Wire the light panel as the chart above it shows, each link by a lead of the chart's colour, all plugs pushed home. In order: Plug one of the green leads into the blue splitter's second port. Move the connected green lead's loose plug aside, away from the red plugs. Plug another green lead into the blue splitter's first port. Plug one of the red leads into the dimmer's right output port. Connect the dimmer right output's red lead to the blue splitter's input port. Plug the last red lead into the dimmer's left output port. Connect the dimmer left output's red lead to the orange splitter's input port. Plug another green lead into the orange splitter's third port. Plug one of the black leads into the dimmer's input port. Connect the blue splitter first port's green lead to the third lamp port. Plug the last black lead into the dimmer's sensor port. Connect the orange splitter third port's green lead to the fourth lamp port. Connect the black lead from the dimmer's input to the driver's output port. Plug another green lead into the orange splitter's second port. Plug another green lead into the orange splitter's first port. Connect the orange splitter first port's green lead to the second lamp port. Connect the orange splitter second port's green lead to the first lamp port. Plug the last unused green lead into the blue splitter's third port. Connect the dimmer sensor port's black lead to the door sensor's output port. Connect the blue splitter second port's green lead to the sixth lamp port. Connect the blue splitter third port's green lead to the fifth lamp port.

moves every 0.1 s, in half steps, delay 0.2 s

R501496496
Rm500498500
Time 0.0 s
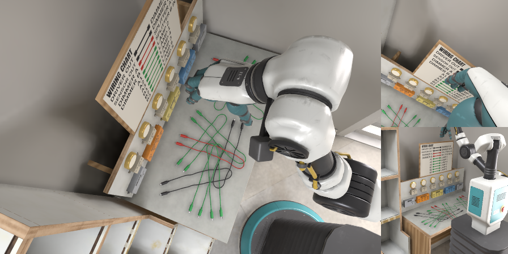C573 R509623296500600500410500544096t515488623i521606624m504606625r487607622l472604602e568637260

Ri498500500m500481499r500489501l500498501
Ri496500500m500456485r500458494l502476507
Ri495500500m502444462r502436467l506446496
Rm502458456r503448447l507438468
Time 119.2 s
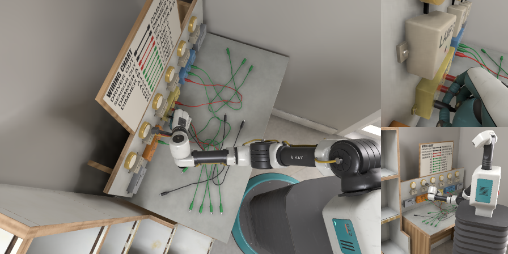C573 R467783347462587531538484591001t516535606i518558609m506545563r490543556l478542551e555746296

Rt501495501i499506499m500499506r500497503l501497503
Rt501499500i499503499r500499505l500499504
R505496496t501499500i499503500m500500506r500499503l500499503
R505490496i500502500m500500506r500501505l500499506
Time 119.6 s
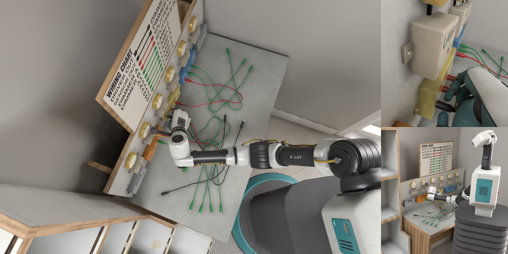C573 R466783347462587531538484591009t517529607i518564608m506544568r490541559l478540553e554746296

R506482495i500501500r500499505
R509472491r500499505
R517466490i500499500m500500501
R538462487499502503500
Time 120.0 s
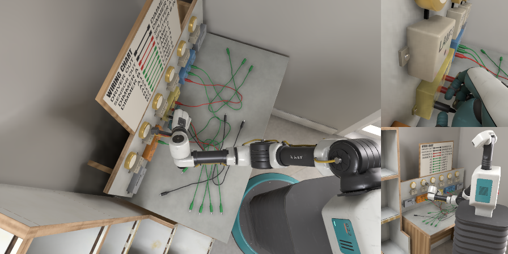C573 R467781346462587531538484591010t517529606i518566608m506543573r490540565l478539559e555747296

R563462489497506503500
R592470501492518501500
R611482514488528497500
R619512530482538493500
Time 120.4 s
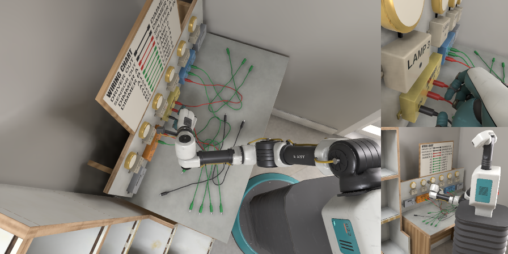C573 R477775345462587531542487590010t517529606i518565608m506543574r490540566l478539559e564750299

R609540539479540492500
R582564538481534496500
R550572528486526498500
R524564515489516500500
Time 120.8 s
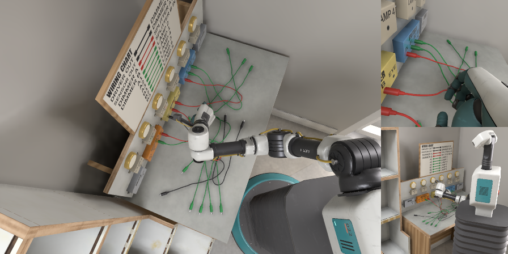C573 R497781351472592527561495579010t517529606i518565608m506543574r490540566l478539559e574750310

R508548508492508501500
R503524501
hold
R501498497
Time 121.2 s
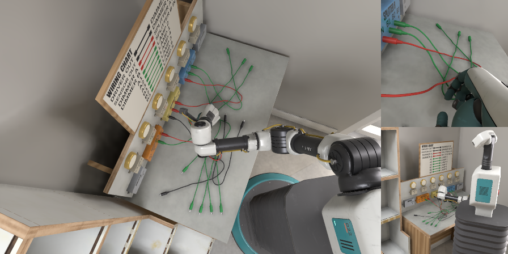C573 R500792353473593524567500575010t517529606i518565608m506543574r490540566l478539559e575750311

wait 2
R496508500500516500500
R491520500500528500500
R483526497500526500500
R477524493
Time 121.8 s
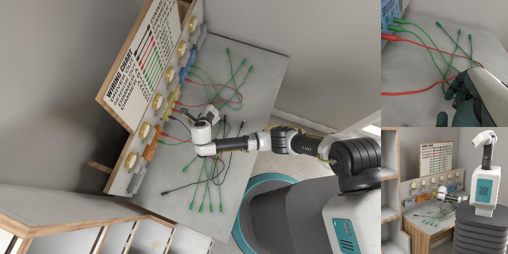C573 R500793353474593525570500571010t517529606i518565608m506543574r490540566l478539559e572750309

R469514490
R463506486
R458500484
R455498483
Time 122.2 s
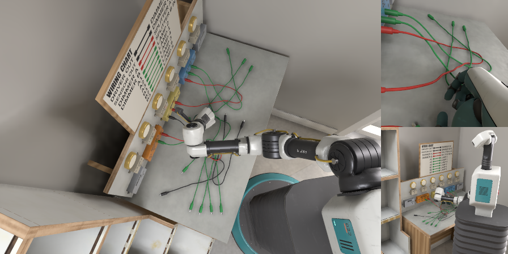C573 R495797352477593527576500565010t517529606i518565608m506543574r490540566l478539559e564749304

R459496486
R467496486t501500500
R481494491
R493496494
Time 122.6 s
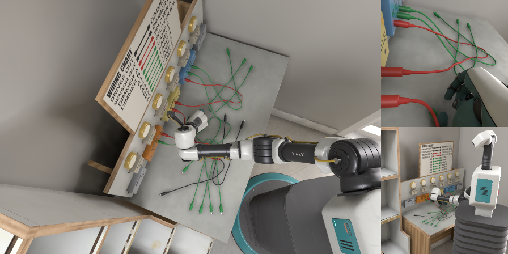C573 R487798350477593527576500565010t517529606i518565608m506543574r490540566l478539559e555746300

hold
hold
hold
hold
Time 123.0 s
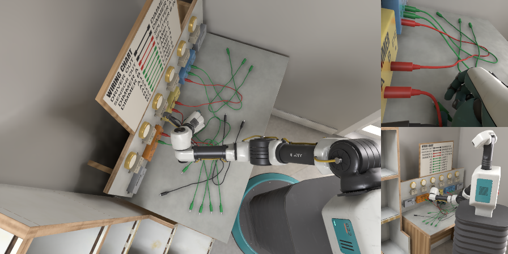C573 R485798349477593527576500565010t518529606i518565608m506543574r490540566l478539559e554745299

hold
R504496500
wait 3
R501504493t500501500
R500512489
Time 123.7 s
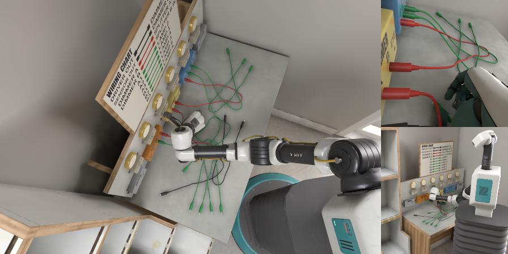C573 R485798349477593527576500565010t518529606i518565608m506543574r490540566l478539559e555745299

R500516489
R499514494
R503510497
R504506498t499499500
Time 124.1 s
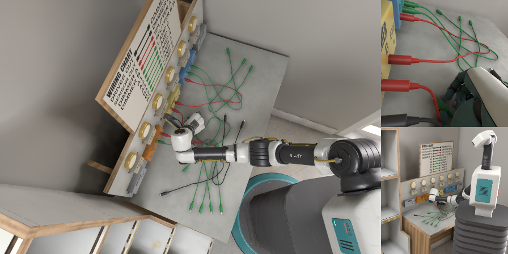C573 R485801348477593527576500565009t518530606i518565608m506543574r490540566l478539559e554745298

hold
hold
Rt500504500i501495500
hold
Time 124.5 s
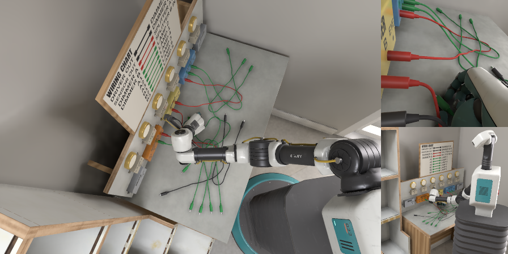C573 R485801348476593527576500565010t518529606i518565608m506543574r490540566l478539559e554745298

hold
Rt499503500i500495500
R502500499t500499499i500498499
Rt500503498i501495498m500500498r500500498l501501498
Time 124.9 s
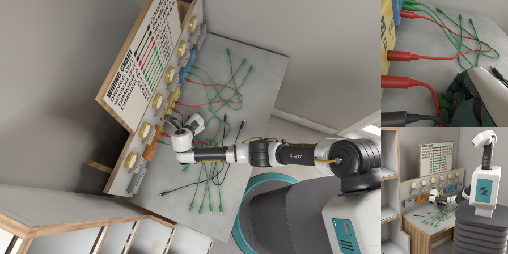C573 R485801348476593527576500565004t518533606i518560608m506543574r490540566l478539559e554745298

Rt501508496i502492496m500500497r500500497
Ri501492496m500500497l501501497
Rt501508497i501492496m500500497r500500497
Rm500500497r500500497l501500498
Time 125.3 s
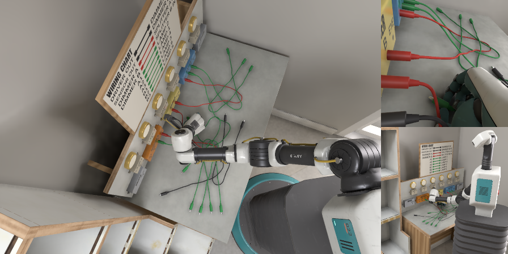C573 R485802348477593527576500565001t518535605i519557607m506543571r490540563l479540557e554745297

Rm500500497l500500498
Rt500508497i501492497m500500497r500500497l500500498
Rm500500497l500500498
hold
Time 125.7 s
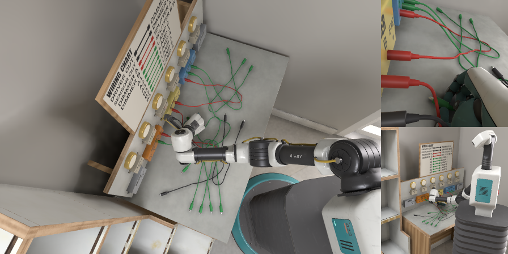C573 R485802348477593527576500565000t518535605i519557607m506543567r490540560l479540554e554745297

R501496497t501509496i502490496m500500497r500501498l500501498
R501490497t501510495i502490495m500501498
R506484499m500501498r500501498
R517478503t501509496i501491495l500501499
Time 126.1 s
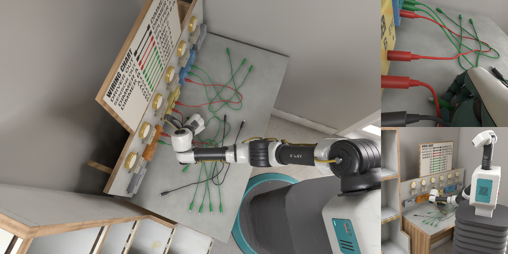C573 R485801348477593527576500565000t517535605i519557608m506544564r490541558l479541552e554745297

R532474508t501505498i501494497m500501499r499501499l500501499
R545474513t501504499i501495498r499501499
R553472511
R553466511r500501499
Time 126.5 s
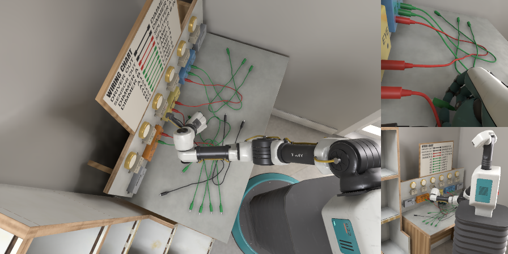C573 R490798349476593527576500565001t517535606i519557608m506545563r490542557l478542551e560748301

R546452506
R533438501t501506498i501494497
R518430496501496502500r500501500
R502430495506486508500t501507497i501493497
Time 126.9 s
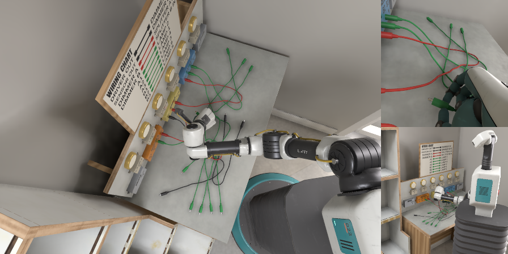C573 R498790351476593527576500565002t517534606i518557608m506545563r490542556l478542551e569750307

R487428490506476513500t502508496i502492496
R472418482503470516500t501505497i501495497
R455404472498464514500t501505498i501495497
R440402463490460513500
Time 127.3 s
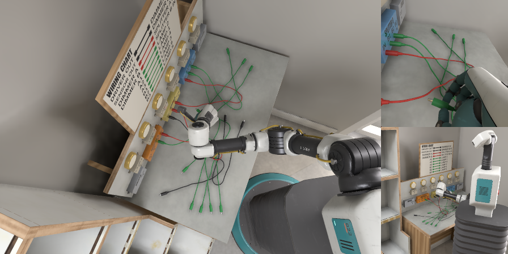C573 R496777349467591526567504574001t517535606i519557608m506545563r490543556l478542551e573750311

R431414463487458510500
R431434467486462508500
R438456479490468507500
R451476489494476505500
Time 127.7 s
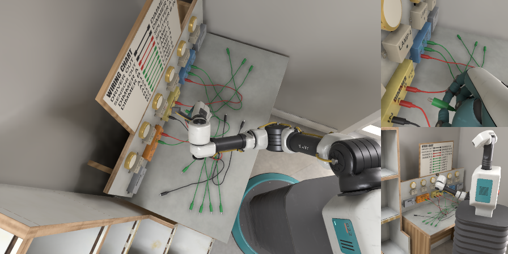C573 R484761342456589510546513588002t517534606i519557608m506545563r490543556l478542551e567747313

R468490497497486503500
hold
R497496497498498501500
R501496497
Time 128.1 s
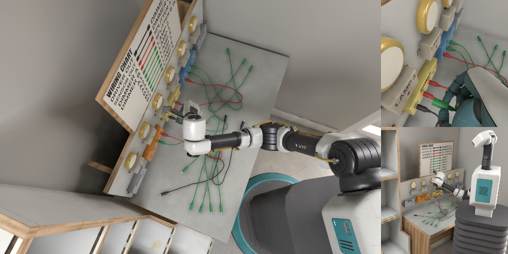C573 R477759341453588502535517592002t517534606i519557608m506545563r490543556l478542551e564745313

hold
hold
hold
hold
hold
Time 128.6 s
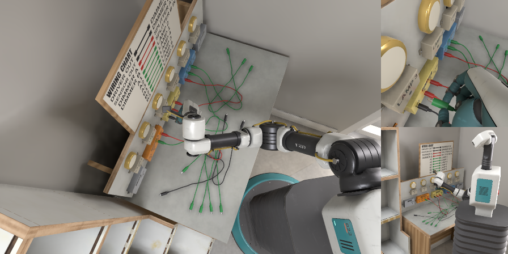C573 R476759341453588501535518592002t517534606i519557608m506545563r490543556l478542551e564745313

hold
hold
hold
hold
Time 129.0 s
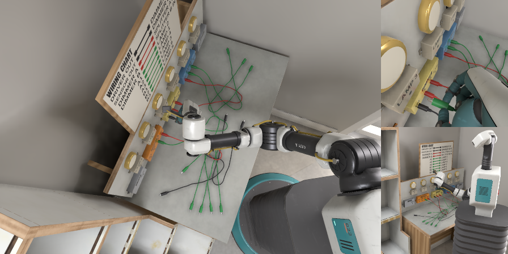C573 R476759341453588501535518592002t517534606i519557608m506545563r490543556l478542551e564745313

R499496498
R492496501
R480494504500502500500
R474494505
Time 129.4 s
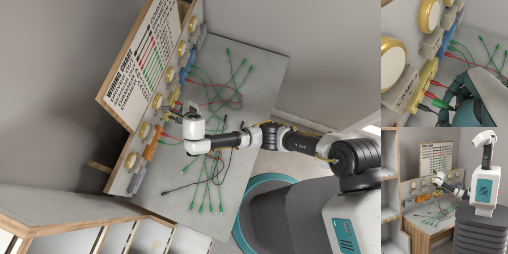C573 R476759341453588501535517592002t517534606i519557608m506545563r490543556l478542551e563745313

R472496506
R478496505
R483496505
R489494505
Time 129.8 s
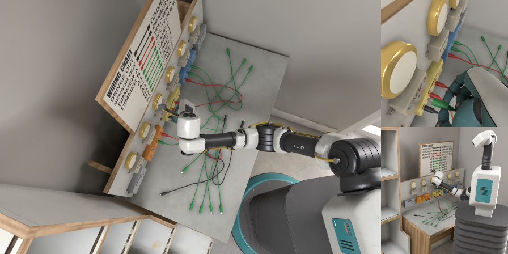C573 R471759342453588501536518592002t517534606i519557608m506545563r490543556l478542551e558743311

R491496504
R494492501
R496490500
R496490500t502506497i501494497
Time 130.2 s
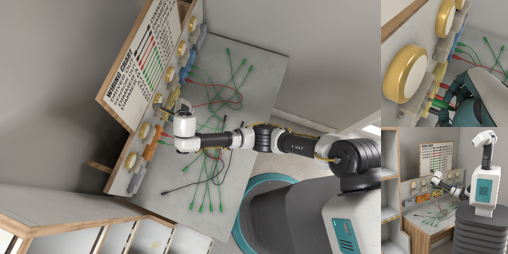C573 R469758344453588501536518592002t517535606i519557608m506545563r490543556l478542551e556742310

R497494499500502500500t502507497i501493497
Rt502508496i501492496
Rt502509496i502491495
Rt502510495i502490494
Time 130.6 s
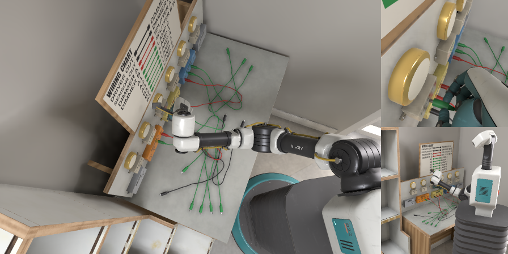C573 R468758344453588502536518591001t517535606i518557608m506545563r490543556l478542551e556742310

R497496499t503516492i503485491m500500501
R493496499t504521487i504480486
R488494499500502500500
R485494500t504520488i504480486m500500499
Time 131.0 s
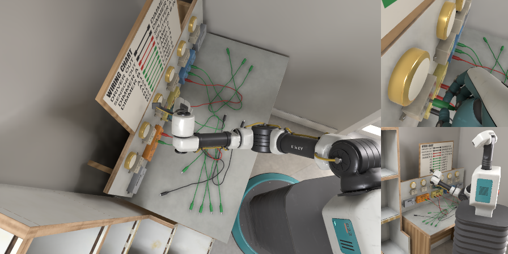C573 R468758344453589502537517591000t516536605i519557608m506545563r490543556l478542551e555742310

R483494501500502500500
R481496502t505519489i504479486
R479496503
hold
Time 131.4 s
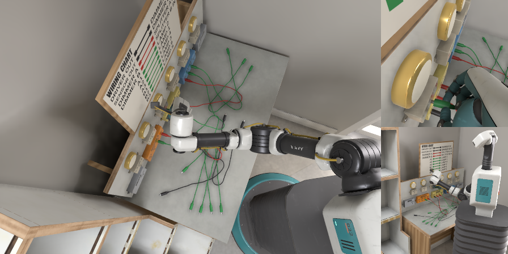C573 R468757344454589502538517591000t515537605i519557608m506545563r490543556l478542551e553741309

hold
hold
R481498497
R479500496
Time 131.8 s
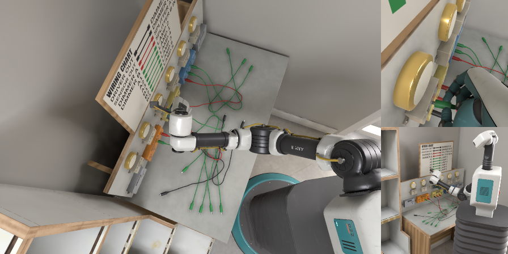C573 R467758345454589503539517591000t513537604i519557608m506545562r490543556l478542551e553741309

hold
R478502495
hold
R480500496
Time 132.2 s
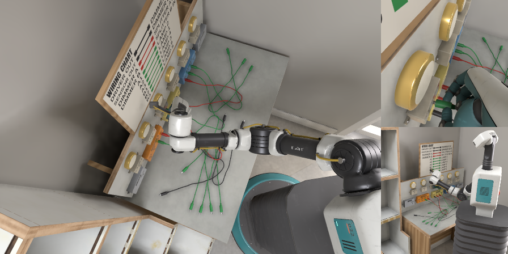C573 R467758345454589503539517591000t513538604i519557608m506545562r490543556l478542551e552741308

hold
hold
hold
hold
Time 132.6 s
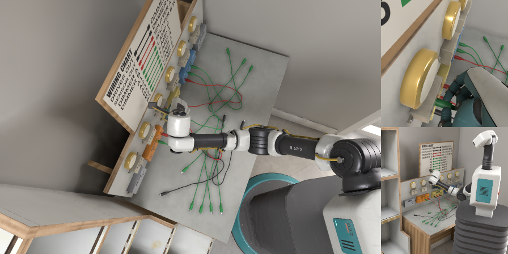C573 R466758344454589503539517590000t514537604i519557608m506545562r490543556l478542551e552741308

hold
hold
hold
hold
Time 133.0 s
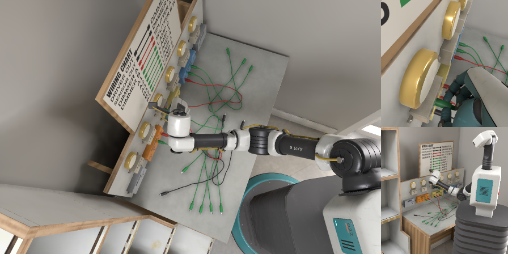C573 R466758344454589503539517590000t514537604i519557608m506545562r490543556l478542551e552741308

R491496495t505516491i504482489
R495496494t502507497i501491496
R497496493t500499500i501500500
Rt500497501i500502500
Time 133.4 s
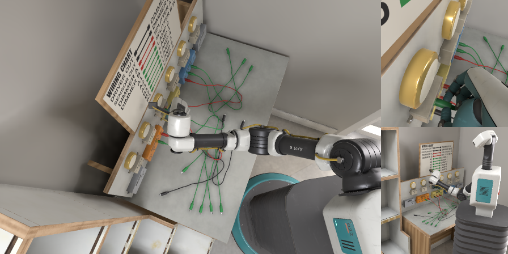C573 R466758344454589503539517591000t514537604i518558608m506545562r490543556l478542551e552741308

Rt500495501i500503499
Rt500496501
Rt500499499
Rt501498500i500502500m500499502r500499502l500499501
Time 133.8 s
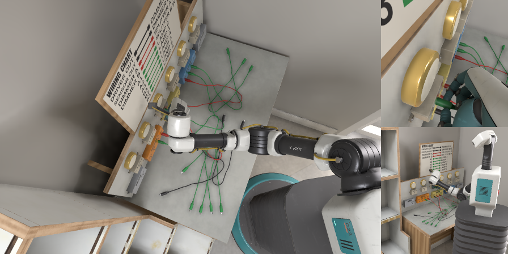C573 R465758344454589502538517591005t514533605i518562608m506545562r490543556l478542551e552741308

R504490498t502498501i500502500m500499507r500498503l501498503
R505482498t502497501m500499508r500497505l501498506
R513470499t502498501i499501500m500499507r500499506l500500504
R518466496m500500505r500499505l500499503
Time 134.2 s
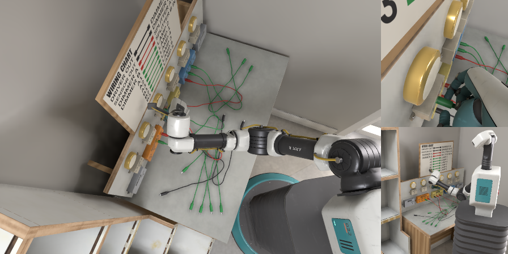C573 R465758344454589502538518591008t515531606i518565608m506544567r490542558l478540553e552741308

R530468484505500498500r500500504l500500502
R539472465512500497500m500500502
R552474435520500496500i500499500r500500502l500500502
R559476412525500498500m500500501
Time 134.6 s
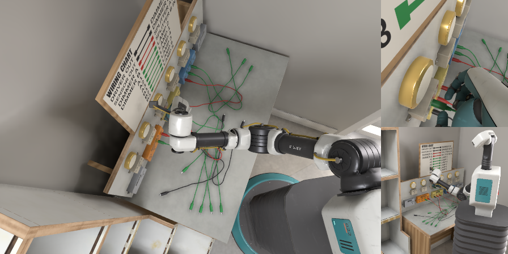C573 R469753342454589504538516591010t517530606i517565608m506544573r490540565l478539557e554742308

R556480409523500497500
R547484424516500497500l501500501
R529488457
hold
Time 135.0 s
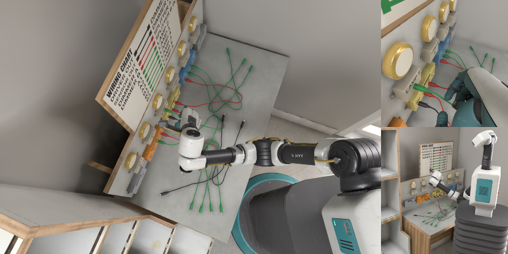C573 R479749328456588516538502592010t517529606i517565608m506543574r490540566l478539559e558749292

hold
hold
hold
hold
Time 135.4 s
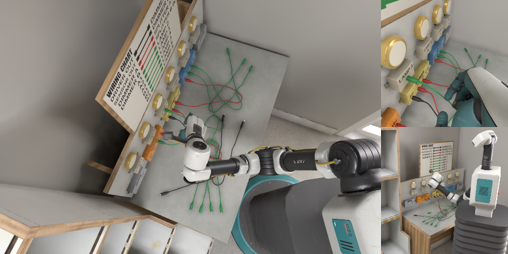C573 R481748325457588518538500592010t517529606i517565608m506543574r490540566l479539560e559750290

hold
R500496496
hold
R500496496
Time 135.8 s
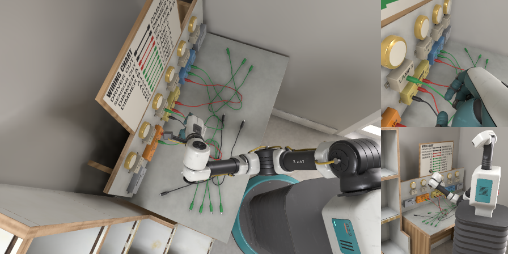C573 R481748325457588518538500592010t517529606i517565608m506543574r490540566l479539560e559750290

hold
hold
hold
B502503498
B507512494
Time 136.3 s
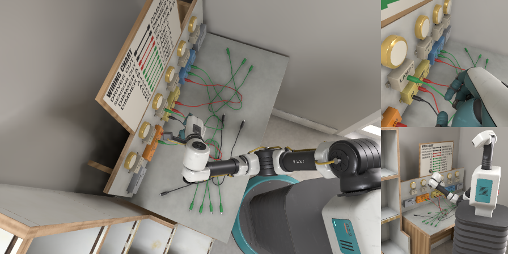C573 R481748324457588518538500592010t517529606i517565608m506543574r490540566l479539560e559750290

B514525488
B521538481
B526548476
B530554473
